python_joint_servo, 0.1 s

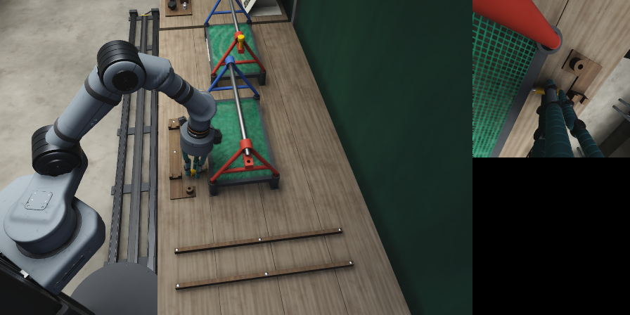R joints -27 64 40 104 -13 52 19, 463 -125 19, -13 10 -99, -94 -34 8, 21. Torso joints 704. Base. Camera 7 -566 944, 51 31 -81, 53 -85 1
arm.servo_j([-0.467, 1.114, 0.697, 1.823, -0.232, 0.916, 0.335])
arm.gripper.move(0.021)
torso.move(0.704)
base.move(0.000, 0.000, 0.000)

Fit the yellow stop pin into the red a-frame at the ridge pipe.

arm.servo_j([-0.461, 1.108, 0.659, 1.830, -0.243, 0.953, 0.324])
arm.gripper.move(0.000)
